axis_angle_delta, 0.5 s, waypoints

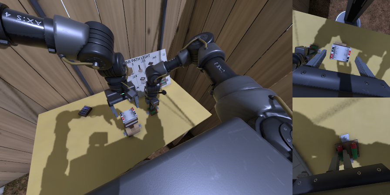R 480 -227 22, 0 0 -100, -99 -10 0, 13. L 379 -46 246, -21 -2 -98, -10 100 0, 91. Base. Camera 120 -31 626, 58 -25 -77, -40 -92 0

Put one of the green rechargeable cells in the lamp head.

right position: -0.1 0.3 2.0; gripper: 0.0
left position: 1.6 1.6 -0.1; rotation: 0.23 -0.31 0.92 2.3; gripper: 9.8
base: 0.0 0.0 0.0
